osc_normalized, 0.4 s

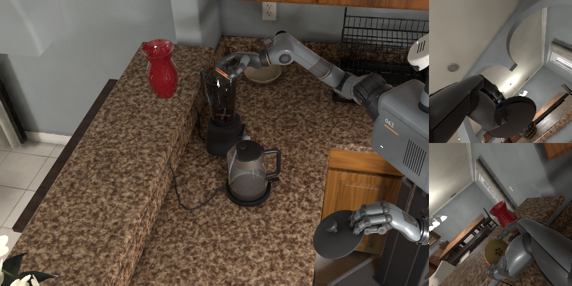R 403 -603 457, 95 10 -28, 7 -99 -12, 38, tips 18 10 124, 27 84 126, 6 45 65, -13 42 58. L 518 204 520, 76 -49 -43, -28 34 -90, 14, tips 17 -31 123, 25 -62 124, 6 -62 124, -14 -58 121. Camera 1141 713 1540, -33 -65 -69, -86 51 -7

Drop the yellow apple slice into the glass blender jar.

[-0.297, -0.425, -0.076, -0.146, -0.301, -0.090, 0.52, 0.000, 0.000, 0.000, 0.000, 0.000, 0.000, 0.000, 0.000, 0.000, 0.000, 0.000, 0.000, 0.000, 0.000, 0.000, 0.000, 0.000, 0.000, 1.00, 0.000, 0.000, 0.000, 0.000, 0.000, 0.000, 0.000, 0.000, 0.000, 0.000, 0.000, 0.000]
